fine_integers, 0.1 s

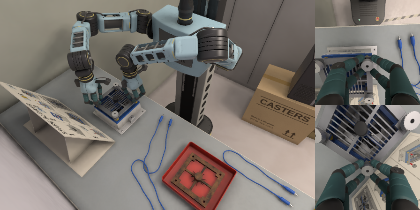R 515 -144 109, 0 0 -100, 78 62 0, 13, tips 19 -14 131, 19 14 131, -19 14 131, -19 -14 131. L 392 -22 109, 0 0 -100, 4 100 0, 13, tips 19 14 131, 19 -15 131, -19 -14 131, -19 14 131. Base. Camera 786 460 806, -47 -41 -78, -63 78 -3
51480,-14431,10942,-13654,-28274,-37,1257,1883,-1437,13096,1857,1439,13084,-1857,1388,13116,-1857,-1432,13080,39239,-2220,10887,-682,-31400,-17,1264,1881,1429,13072,1857,-1455,13124,-1857,-1444,13070,-1857,1386,13112,0,0,0

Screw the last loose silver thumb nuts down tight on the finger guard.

51452,-14477,10974,-13772,-28203,-39,759,1883,-937,13096,1857,1039,13084,-1857,888,13116,-1857,-1032,13080,39204,-2273,10939,-820,-31387,-28,769,1881,1029,13071,1857,-955,13124,-1857,-1044,13070,-1857,886,13112,11,22,3
